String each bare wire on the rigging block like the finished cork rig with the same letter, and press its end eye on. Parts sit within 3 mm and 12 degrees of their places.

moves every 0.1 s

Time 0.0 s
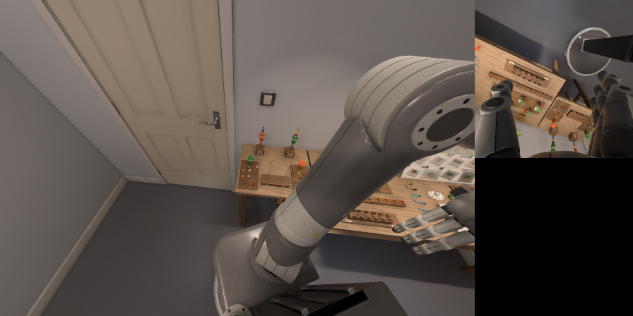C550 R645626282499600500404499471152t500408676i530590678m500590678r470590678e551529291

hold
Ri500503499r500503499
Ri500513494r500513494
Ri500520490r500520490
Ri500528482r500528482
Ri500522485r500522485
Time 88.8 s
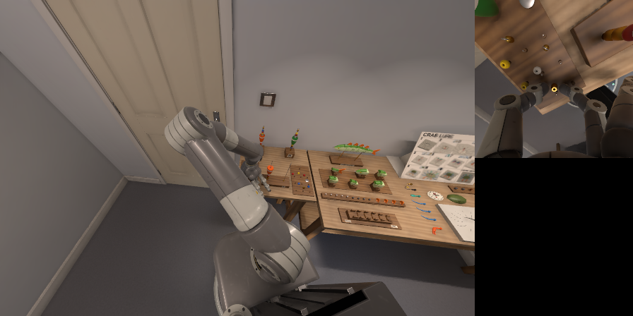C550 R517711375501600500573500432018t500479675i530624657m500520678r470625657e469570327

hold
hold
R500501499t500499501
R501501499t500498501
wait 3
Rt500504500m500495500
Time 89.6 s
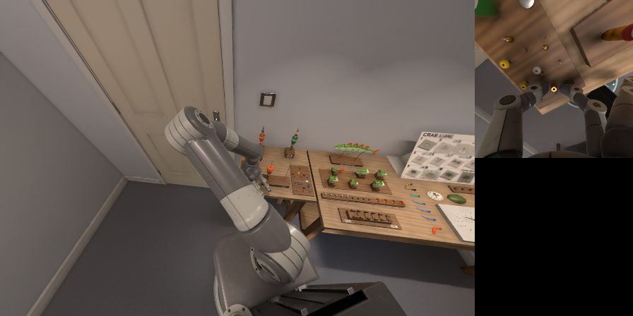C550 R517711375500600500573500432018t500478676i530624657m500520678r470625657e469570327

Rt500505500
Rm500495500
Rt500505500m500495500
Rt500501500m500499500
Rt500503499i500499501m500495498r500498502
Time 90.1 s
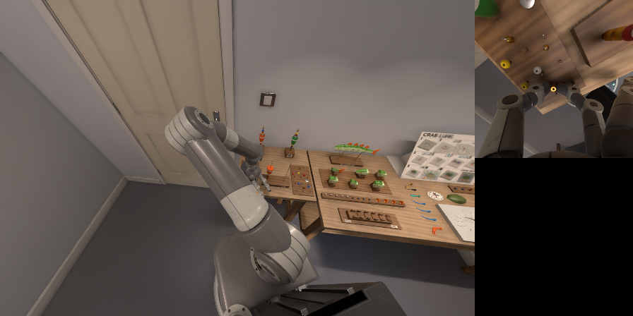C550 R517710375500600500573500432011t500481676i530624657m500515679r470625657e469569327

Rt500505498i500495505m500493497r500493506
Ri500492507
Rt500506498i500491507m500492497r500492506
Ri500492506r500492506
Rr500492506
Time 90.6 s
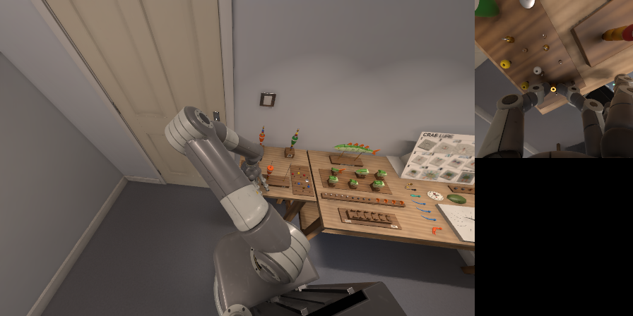C550 R517710375500600500573500432009t500482676i530614666m500514678r470615665e469570327

Ri500493504r500492505
Ri500494504r500493504
R501500499i500493504r500495503
R501498499i500493504r500494503
R500496500i500495503r500494503
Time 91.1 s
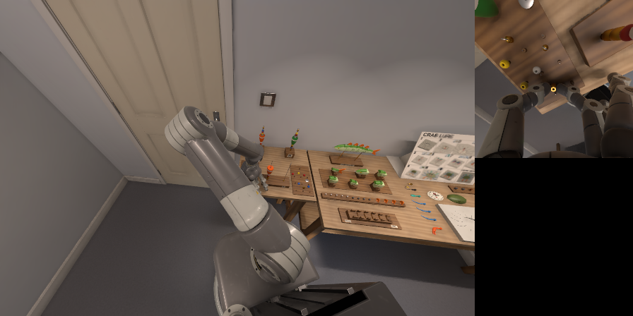C550 R517710374500600500573500432009t500482676i530604672m500514678r470604672e469569326

R500493500i500495502
R500489500
R501485500
R501482501
R501481501500501500500
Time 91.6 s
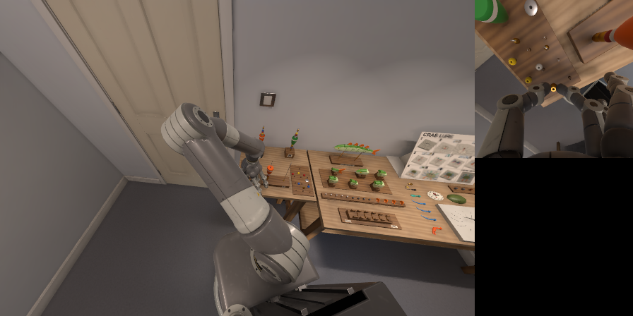C550 R517702375500600500573500432009t500482676i530600673m500514678r470601673e470565323

R501476500500503500500
R502468499499504500500
R505462500499504500500
R509462501500505500500
R513465501500507500500
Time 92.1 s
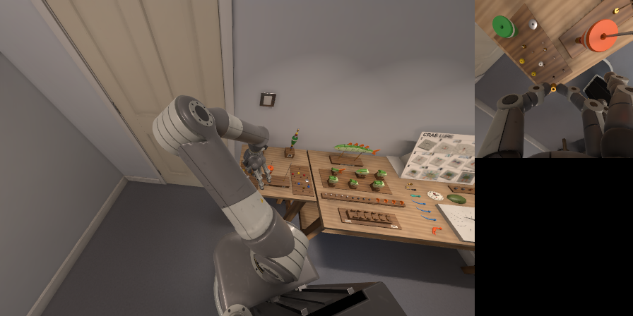C550 R520684375500600501567500426009t500482676i530600673m500514678r470601673e472555313

R516467501499508500500e505490490
R519467501499507500500
R520465501499507500500
R521465501500508500500
R520467501500508500500
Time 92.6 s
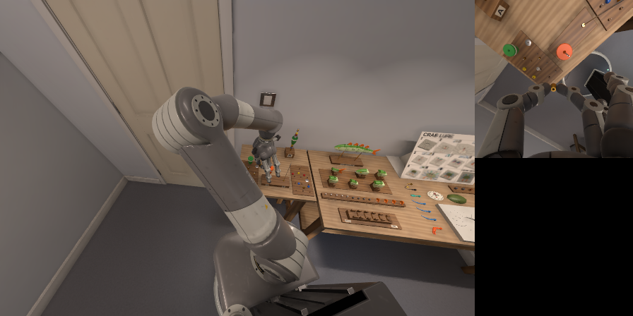C550 R531665375500600501555500417009t500482676i530600673m500514678r470601673e476548308

R523471500499509500500
R530476500499512500500
R535484501499513499500
R537491502500511499500
R536496503500509500500
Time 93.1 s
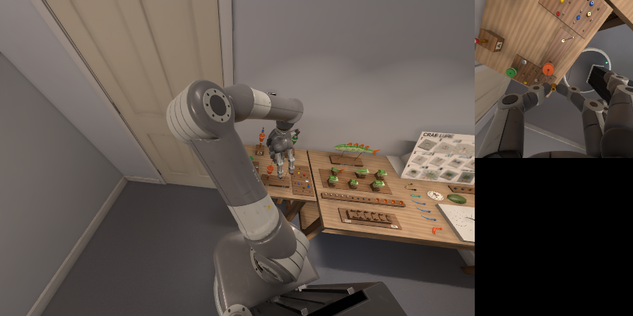C550 R548655376500600500537500407009t500482676i530600673m500514678r470601673e482546311

R538498502500508500500
R538500501500508500500
R538500501500507500500
R534502501500506499500
R526504502500504499500
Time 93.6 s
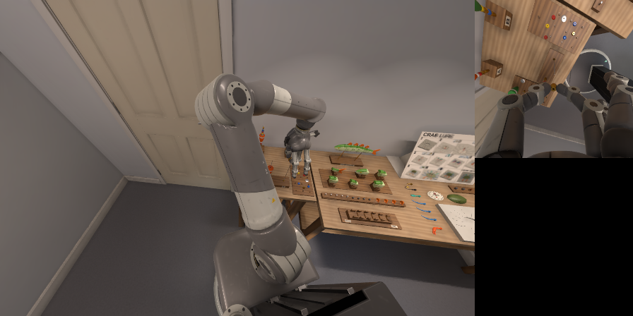C550 R568656376500600499524499403009t500482676i530600673m500514678r470601673e492549323

R516505501
R506505500501501500500
R501506500
R500505500
R501503501
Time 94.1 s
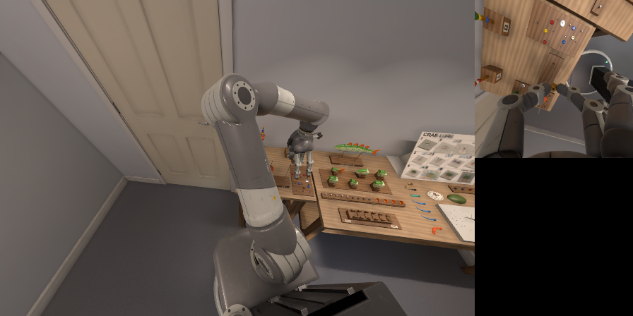C550 R571658377500600500523500403009t500482676i530600673m500514678r470601673e495550327

R501502501
hold
R500501500
hold
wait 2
R499500500
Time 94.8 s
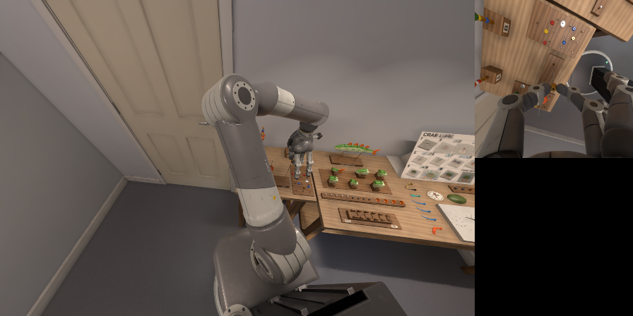C550 R571659377500600500523500403009t500482676i530600673m500514678r470601673e495551327

R499501500
R500503500
R500504500
R500504500
R500504500
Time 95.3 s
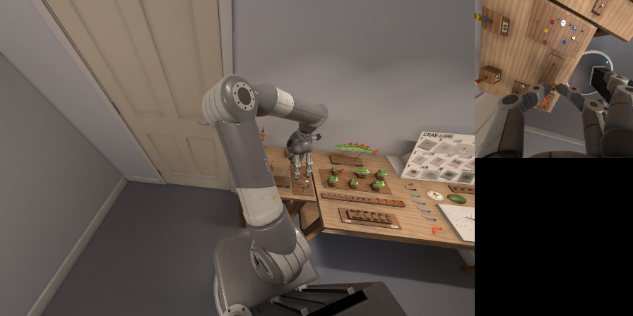C550 R571661377500600500523500403009t500482676i530600673m500514678r470601673e495551328

R500505500
R500505500
R500506499
R500506499
R500506500
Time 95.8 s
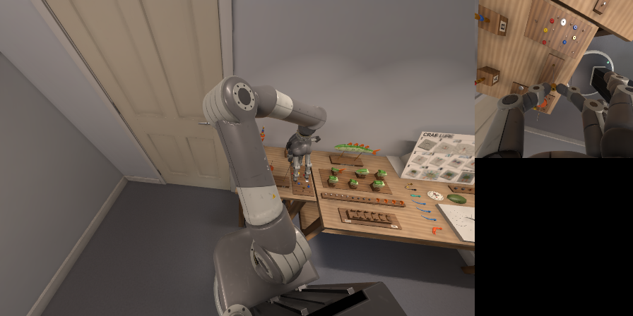C550 R571664377500600500523500403009t500482676i530600673m500514678r470601673e495552329

R499506500
R499504500
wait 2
Rm500494498
Rt500495502i500504498m500505502r500503498
Rt500469509i500511494m500524506r500512493
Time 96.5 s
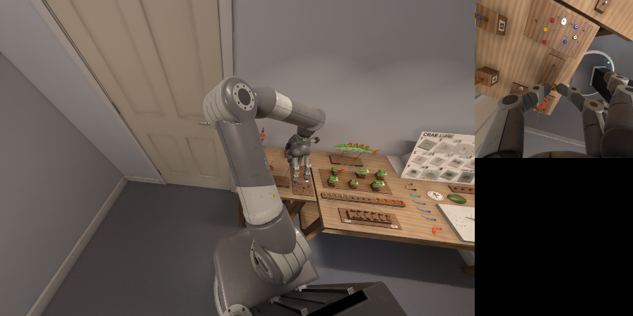C550 R571665377500600500523500403010t500482676i530600673m500515678r470601673e495553330

Rt500444506i500515491m500555505r500516490
Rt500437500i500519487m500557502r500516489
Rt500451494i500516488m500551495r500513490
Rt500472493i500510492m500530493r500509493
Rt500485495m500516495r500506495
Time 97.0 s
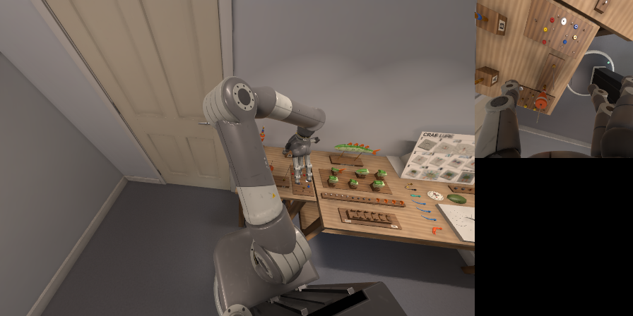C550 R571665377500600500523500403145t500415679i530623658m500584681r470622659e495553330

Rt500491496
R501499500t500500498m500498499r500501499
R501491500t500510499m500489500
R501483500500499500500t500510499m500489500
R502482499500494500500t500509499m500490500
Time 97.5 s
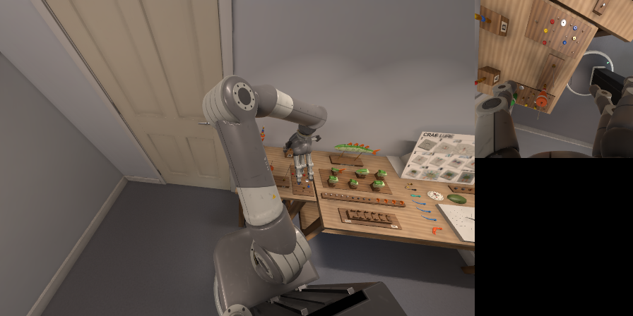C550 R571662377500600500523500403139t500417677i530624657m500580679r470624657e495552328

R504484499500489500500t500508499m500490499
R505489499499485500500t500507499m500490499
R506494499499483500500t500507499m500490499
R506497499500482500500t500507500m500488500
R506497499500482500500t500507500m500487500
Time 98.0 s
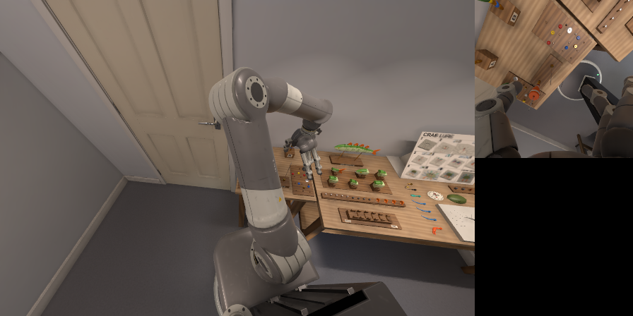C550 R574656376501600500550499413113t500428676i530624657m500564678r470624657e501546324

R507496498500482500500t500508500m500487500
R506497499500482500500t500509500m500488500
R506498499500482499500t500509500m500488496
R505499499500482499500t500509500m500488491
R506499498500482500500t500509500m500487485
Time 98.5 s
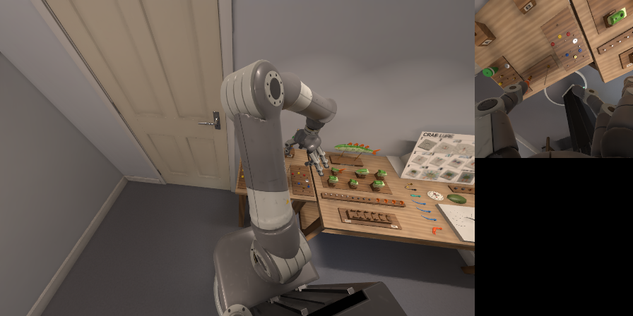C550 R577655375502600500577499436082t500439676i530625657m500544674r470624657e507541321

R506500499500482500500t500510500m500488486
R506500499500482499500t500510500m500489491
R505500499500482499500t500510496m500490496
R505500498500482500500t500512490m500489499
R506500498500482500500t500512485m500489499
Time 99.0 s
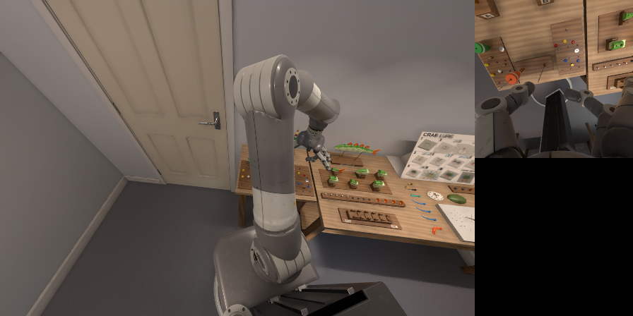C550 R580655375502600500593498464053t500452674i530625657m500528660r470624657e514538318

R506500498500482500500t500512485m500495500
R505500498500482500500t500510490m500496500
R506501498500482499500t500508495
R506501498500482499500t500506499
R505500499500482500500t500505500
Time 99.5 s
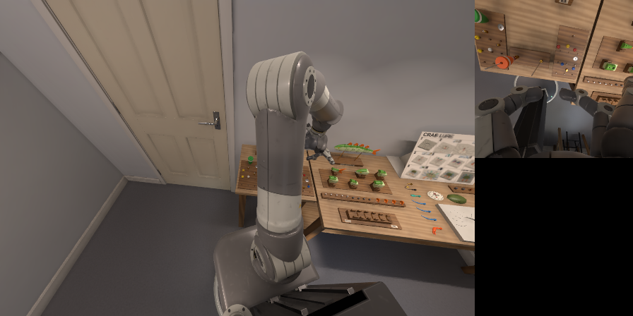C550 R583655374503600501600497502027t500469657i530625657m500519660r470624657e519536316

R506499498500482500500t500508501
R505500499500482500500t500506500
R505500499500482499500t500505500
R506500499500482499500t500499500
R505501499500482500500t500502499i500498502m500494498r500498502
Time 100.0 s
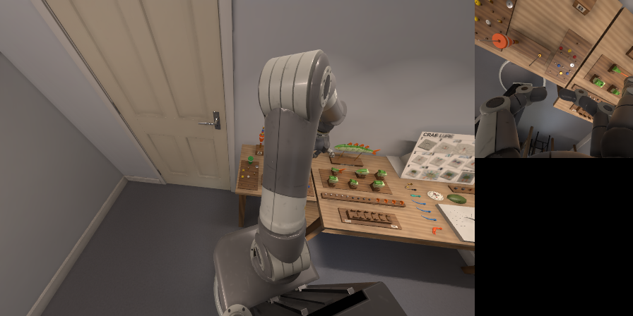C550 R586655373503600502593497537020t500476658i530625657m500519660r470624657e524535314

R507504498500482500500t500503500i500501500m500500501r500501500
R507508498500482500500t500504499i500498502m500495498r500498502
R506510498500482500500t500502501i500500499m500503501r500500499
R507511499500482500500t500501500
R507512498501482499500i500504497r500505496
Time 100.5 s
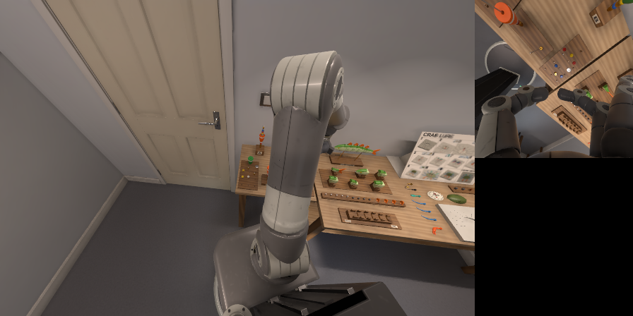C550 R590660372502600502574497567016t500478658i530620661m500518660r470620661e529535315

R507512498501482500500i500503497r500503497
R507511498500482500500i500505496
R508511499500482499500i500502498r500504496
R507512499501482499500r500503497
R507513499501482500500r500503497
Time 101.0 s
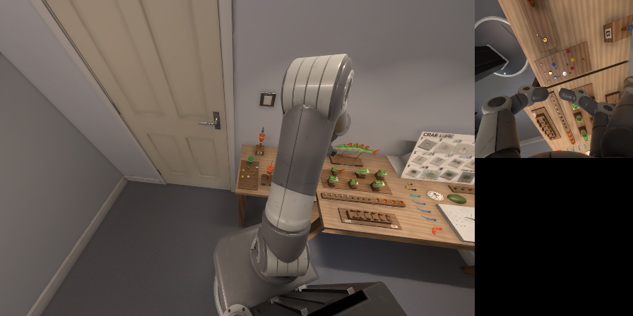C550 R593666371502600504547496588017t500479657i530625657m500519660r470620661e535537317

R508512499500482500500r500503497
R508512499500482500500r500503497
R507512498501482500500r500507494
R507512497501482500500r500507494
R508513497501482500500
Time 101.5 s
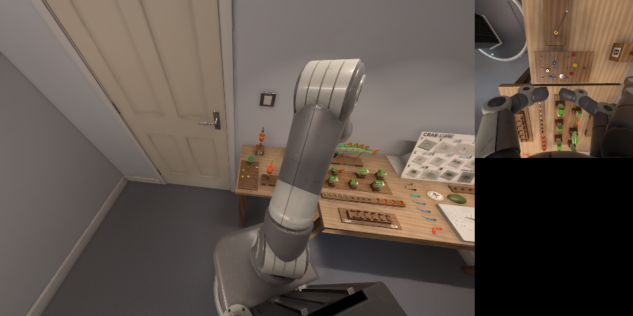C550 R598673370500600505513496599017t500479657i530625657m500519660r470622660e542539320

R508516498500482500500
R508518497500482500500
R508518497501482500500
R508518497501482500500
R509518498501482500500
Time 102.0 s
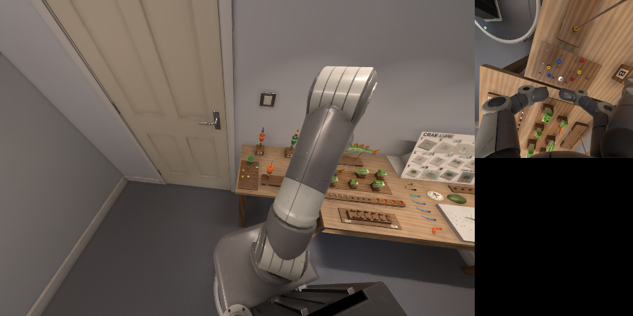C550 R602683369498600505478495597017t500479657i530625657m500519660r470625657e551543322

R509519498501482500500e516510508
R509519498500482500500
R509519497500482499500
R508520497501483500500
R505526498501488500500
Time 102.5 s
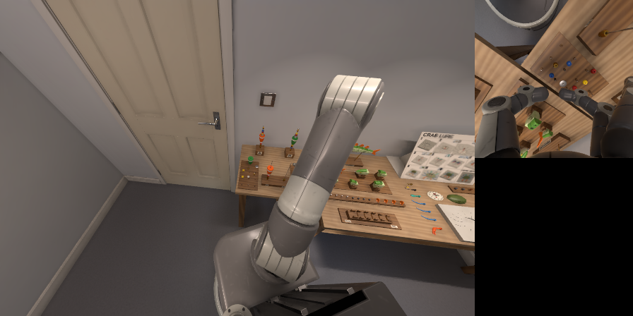C550 R607694367496600504446495584017t500479657i530625657m500519660r470625657e560549326

R503532499501494500500
R501530500
R500523499
R499514500500500499500
R499508500
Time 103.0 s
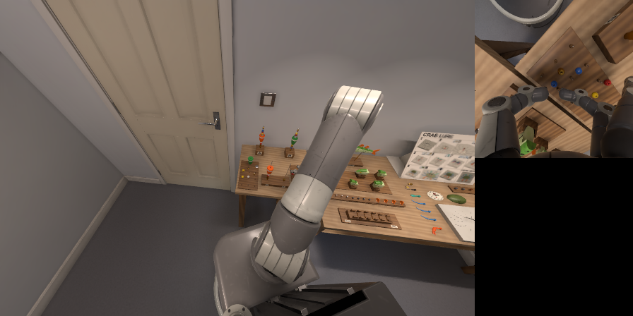C550 R608708367496600504441494581017t500479657i530625657m500519660r470625657e567557331

R500505501
R500504500
hold
hold
hold
hold
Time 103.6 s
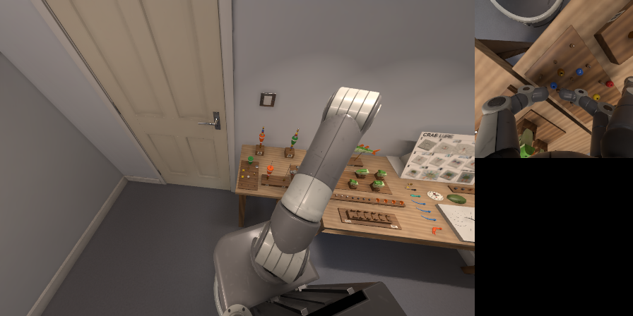C550 R608710367497600504441495581017t500479657i530625657m500519660r470625657e568558331

R500502501
R499505502
R499508501
R500509501
R501509501
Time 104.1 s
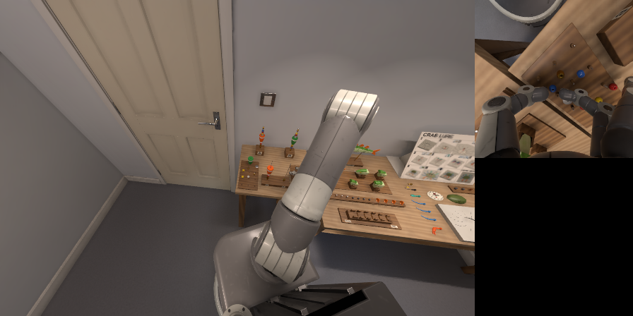C550 R608713368497600504441495581017t500479657i530625657m500519660r470625657e569560333

R500508500
R500506500
R500503500
hold
hold
Rt500500501
R499501500
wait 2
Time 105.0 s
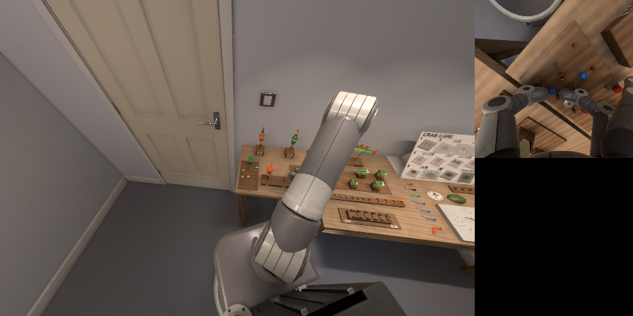C550 R608716368497600504441495581017t500479658i530625657m500519660r470625657e570562334

Rt500504500m500496500
Rt500505500m500495500
Rm500495500
Rt500504500m500495500
Rt500499500i500498502m500498499r500499501
Ri500493506m500497498r500496503
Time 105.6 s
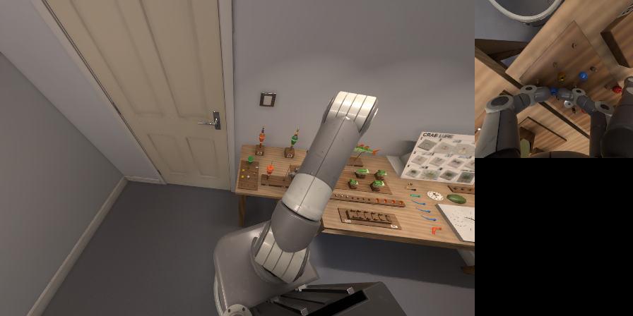C550 R608715368497600504441495581009t500483658i530625657m500515661r470625657e570562334

Rt500499499r500494505
Rt500501499i500493506m500497498r500495504
Rt500502500i500494505m500497499r500493506
hold
hold
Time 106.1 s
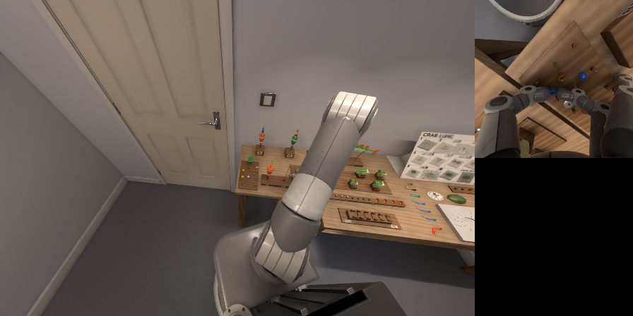C550 R608716368497600504441495581009t500482657i530615665m500515660r470616664e570562334

R500497500i500499500r500500499
R500495500
R500492500
R500489500t500502499i500497502m500498499
R500486500
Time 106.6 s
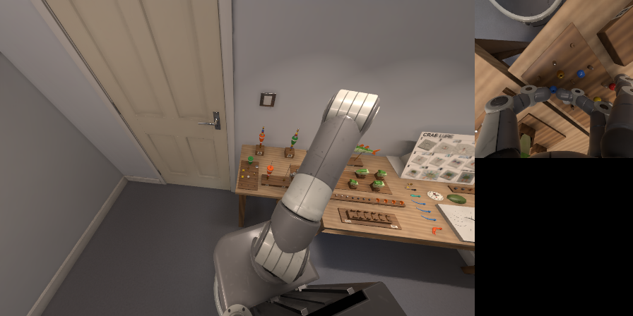C550 R607712368497600504441494581008t500483658i530613666m500513660r470611668e569560332

R500485500
R501490500
R500497499
R500500500
hold
